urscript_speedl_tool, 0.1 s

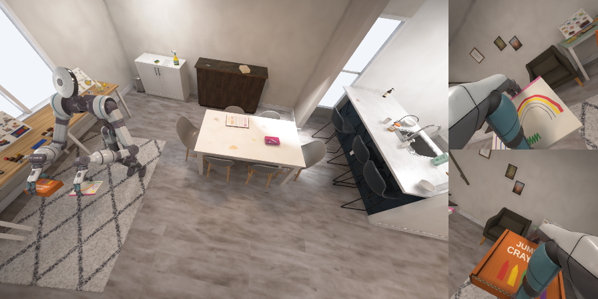R -1472 1375 536, 12 94 -32, -10 -31 -95, 119, tips 22 -20 148, 30 137 149, 6 135 153. L -1126 1378 534, 14 94 -31, -8 33 94, 119, tips 23 26 145, 30 -139 148, 6 -138 152. Base. Camera 1660, 7 79 60, 100 -8 0

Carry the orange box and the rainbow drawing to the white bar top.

speedl(in_tool([0.000, 0.000, 0.000, 0.00, 0.00, 0.00]), a=5) # right
rq_move(0) # right
set_thumb([0.000, 0.000, 0.000]) # right
set_index([0.000, 0.000, 0.000]) # right
set_middle([0.000, 0.000, 0.000]) # right
speedl(in_tool([0.000, 0.000, 0.000, 0.00, 0.00, 0.00]), a=5) # left
rq_move(0) # left
set_thumb([0.000, 0.000, 0.000]) # left
set_index([0.000, 0.000, 0.000]) # left
set_middle([0.000, 0.000, 0.000]) # left
set_base([0.027, -0.010, 0.05])
